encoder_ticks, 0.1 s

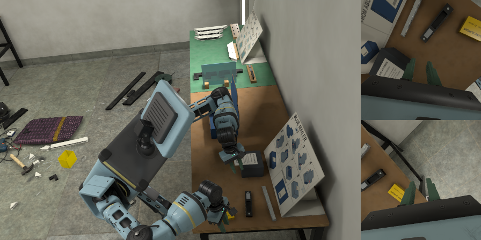R joints 142 29 -91 98 -89 89 -112, 573 -110 115, 23 0 -97, 2 -100 0, 28. L joints 151 47 -97 117 95 -86 27, 514 197 123, 26 0 -97, -65 -74 -17, 28. Torso joints 233. Base. Camera 917 -813 1326, -44 65 -63, 87 47 -12
3666,2377,1015,3164,1036,3066,774,28,3767,2581,939,3376,3127,1067,2356,28,233,0,0,2048

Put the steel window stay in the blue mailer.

3666,2377,1015,3164,1036,3066,775,28,3767,2583,939,3377,3127,1068,2356,28,233,4,-9,2040
